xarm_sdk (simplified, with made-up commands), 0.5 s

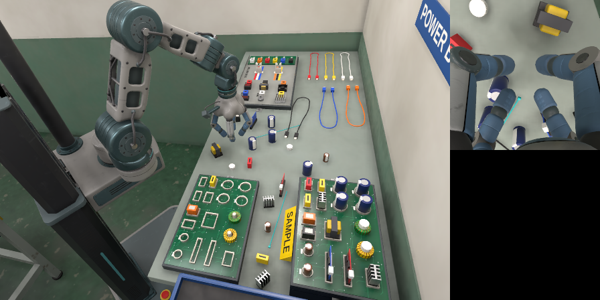R 399 -176 886, 0 0 -100, 69 72 0, 39, tips 0 -29 157, 30 0 157, 0 29 157, -30 0 157. Base. Camera -80 -801 1531, 42 60 -68, 75 -65 -12
arm.set_servo_cartesian([398.9, -175.5, 885.7, 179.7, -0.1, 136.4])
arm.set_gripper_position(208)
arm.move_thumb(0.0, -29.1, 157.0)
arm.move_index(29.7, 0.0, 157.3)
arm.move_middle(0.0, 29.3, 157.0)
arm.move_ring(-29.7, 0.0, 157.1)
base.move(0.0, 0.0, 0.0)

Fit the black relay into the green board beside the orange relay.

arm.set_servo_cartesian([505.9, -80.7, 885.2, 179.8, -0.2, 141.4])
arm.set_gripper_position(210)
arm.move_thumb(0.0, -29.0, 156.8)
arm.move_index(29.9, 0.0, 157.3)
arm.move_middle(0.0, 29.3, 157.1)
arm.move_ring(-30.0, 0.0, 157.0)
